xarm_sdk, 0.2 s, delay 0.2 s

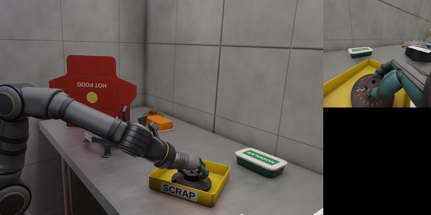R 287 -442 41, 66 2 -75, 11 -99 6, 33, tips 12 15 105, 19 58 105, 3 62 106. Base. Camera -363 -610 386, 90 37 -24, 38 -92 3
arm.set_servo_cartesian([287.0, -442.4, 40.7, 175.3, -41.1, 9.2])
arm.set_gripper_position(346)
arm.move_thumb(11.9, 14.6, 104.7)
arm.move_index(18.6, 57.8, 104.8)
arm.move_middle(2.7, 62.1, 105.6)
base.move(0.0, 0.0, 0.0)

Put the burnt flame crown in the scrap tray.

arm.set_servo_cartesian([287.5, -442.0, 41.6, 176.1, -41.1, 8.7])
arm.set_gripper_position(394)
arm.move_thumb(11.6, 13.0, 104.7)
arm.move_index(18.5, 60.4, 104.7)
arm.move_middle(2.8, 65.1, 105.8)
